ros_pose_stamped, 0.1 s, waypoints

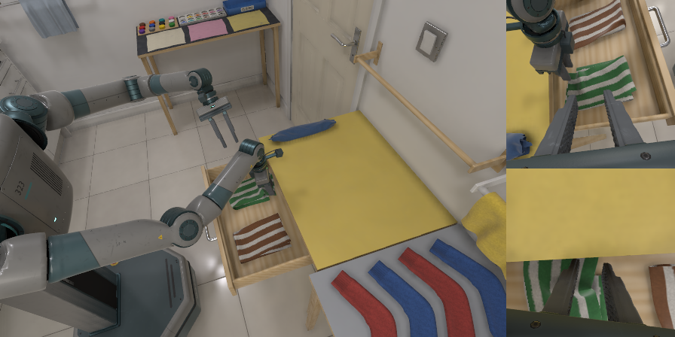R 762 57 696, 22 0 -98, -21 -98 -5, 34. L 654 208 867, 17 -57 -80, -98 1 -21, 39. Base. Camera 582 -583 1641, 12 63 -77, 95 -29 -9
right_pose: {position: {x: 0.7618, y: 0.0575, z: 0.6957}, orientation: {x: -0.988, y: 0.107, z: -0.110, w: 0.014}}
right_gripper: {position: 0.0335}
left_pose: {position: {x: 0.6541, y: 0.2075, z: 0.8669}, orientation: {x: 0.646, y: -0.696, z: 0.283, w: 0.139}}
left_gripper: {position: 0.0389}
base: {forward: 0.0000, left: 0.0000, turn_left: 0.000}

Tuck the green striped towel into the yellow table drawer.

right_pose: {position: {x: 0.7636, y: 0.0597, z: 0.6889}, orientation: {x: -0.988, y: 0.109, z: -0.111, w: 0.013}}
left_pose: {position: {x: 0.6540, y: 0.2109, z: 0.8699}, orientation: {x: 0.644, y: -0.694, z: 0.287, w: 0.148}}
base: {forward: 0.0002, left: 0.0000, turn_left: 0.000}
